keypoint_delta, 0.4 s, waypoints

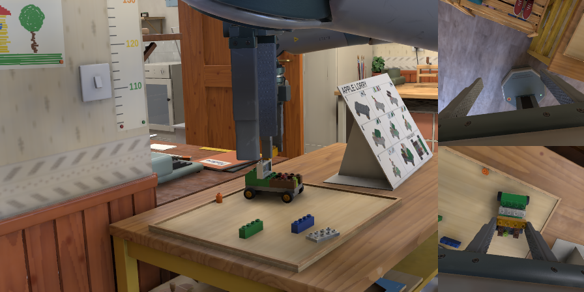R 119 284 1310, 0 100 0, 44 0 90, 63. L 42 122 638, 0 100 0, 24 0 97, 128. Base. Camera 1212, -1 20 98, 100 5 0

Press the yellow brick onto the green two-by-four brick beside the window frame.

R500532500505501511494501488 L500500500499500501499501501 B500500500
